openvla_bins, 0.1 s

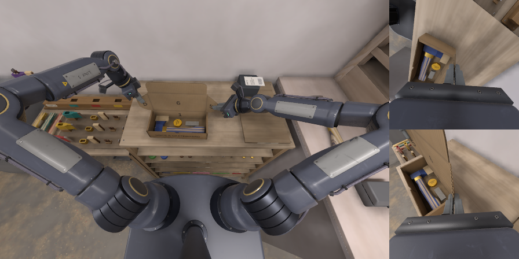R 103 -110 699, -65 -7 76, 57 -70 43, 2. L -259 -144 696, 24 42 88, -38 -79 48, 2. Base. Head 1 60. Camera 694, 0 -50 -86

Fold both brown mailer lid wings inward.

126 130 127 129 135 140 0 129 130 127 129 120 113 0 128 128 128 128 128
